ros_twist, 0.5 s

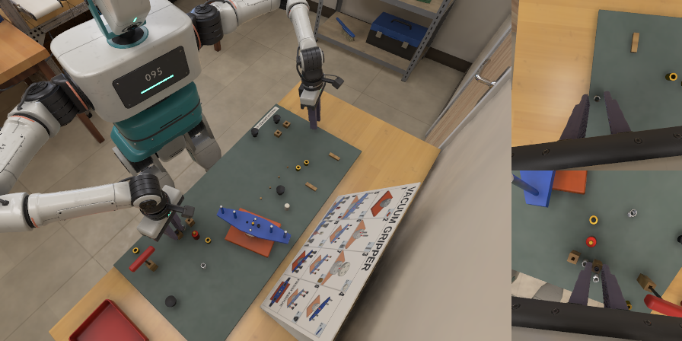R 399 -190 52, 0 0 -100, 42 -91 0, 20. L 393 419 49, 19 9 -98, 42 -91 0, 30. Base. Camera 774 -196 863, -39 33 -86, 67 74 -2

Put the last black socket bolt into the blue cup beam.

right_twist: {linear: {x: 0.000, y: 0.000, z: 0.002}, angular: {x: 0.00, y: 0.00, z: 0.00}}
right_gripper: {position: 0.000}
left_twist: {linear: {x: 0.000, y: 0.000, z: 0.000}, angular: {x: 0.00, y: 0.00, z: 0.00}}
left_gripper: {position: 0.030}
cmd_vel: {linear: {x: 0.000, y: 0.000}, angular: {z: 0.000}}
